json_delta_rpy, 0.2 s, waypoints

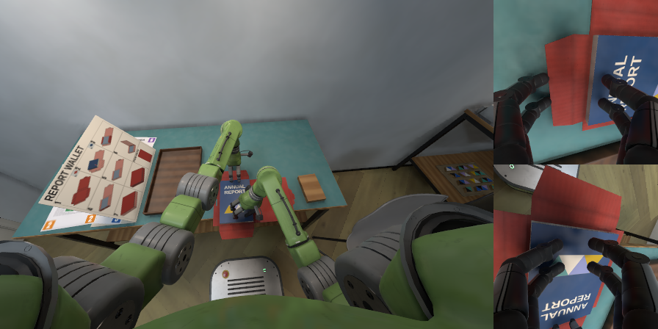R 346 -1 40, -10 41 -91, -22 88 42, 31, tips 18 -23 146, 18 24 146, -18 24 146, -18 -24 147. L 548 14 26, -26 0 -97, -97 1 26, 67, tips 19 41 147, 18 -42 146, -18 -43 147, -18 41 146. Base. Head -5 55. Camera 103 -6 746, 57 -5 -82, -9 -100 0

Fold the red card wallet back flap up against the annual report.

{"right": {"position": {"x": -1.0, "y": -2.3, "z": -7.0}, "rotation": {"roll": -0.2, "pitch": 0.1, "yaw": 0.0}, "grip": 0.35, "thumb": {"thumb_x": 0.0, "thumb_y": -13.0, "thumb_z": 3.0}, "index": {"index_x": 0.0, "index_y": 0.3, "index_z": 0.1}, "middle": {"middle_x": 0.0, "middle_y": 0.4, "middle_z": 0.1}, "ring": {"ring_x": 0.0, "ring_y": -10.2, "ring_z": 2.0}}, "left": {"position": {"x": -16.1, "y": -0.6, "z": 10.0}, "rotation": {"roll": -0.5, "pitch": 0.0, "yaw": -0.2}, "grip": 0.46, "thumb": {"thumb_x": 0.2, "thumb_y": 0.4, "thumb_z": 0.1}, "index": {"index_x": 0.0, "index_y": 6.0, "index_z": 0.3}, "middle": {"middle_x": 0.0, "middle_y": 5.9, "middle_z": -0.7}, "ring": {"ring_x": 0.0, "ring_y": -0.2, "ring_z": -0.1}}, "base": {"forward": -0.4, "left": -0.2, "turn_left": 0.0}, "head": {"pan": -0.1, "tilt": 0.0}}
